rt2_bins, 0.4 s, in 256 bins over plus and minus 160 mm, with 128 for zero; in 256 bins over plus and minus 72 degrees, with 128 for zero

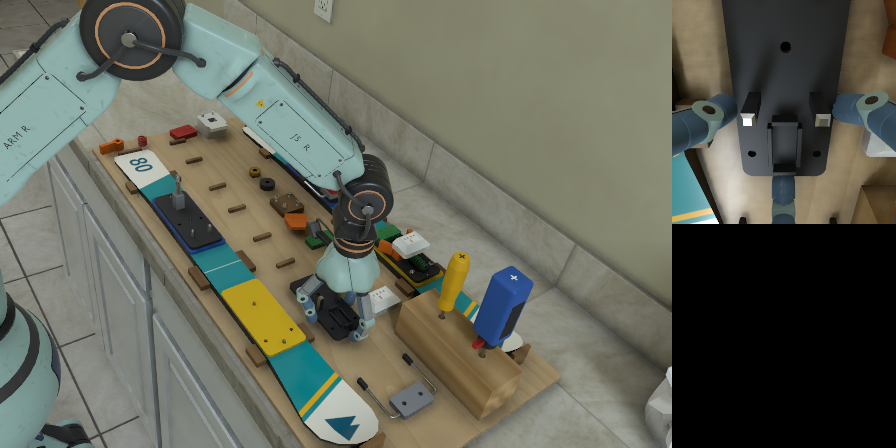R 451 -260 31, 0 0 -100, 86 -50 0, 69, tips 0 -42 146, 37 22 146, -37 21 147. Base. Camera -33 -741 750, 53 58 -62, 80 -59 13

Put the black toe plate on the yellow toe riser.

0 128 128 131 128 128 128 161 128 131 128 125 125 127 131 127 127 128 128 128
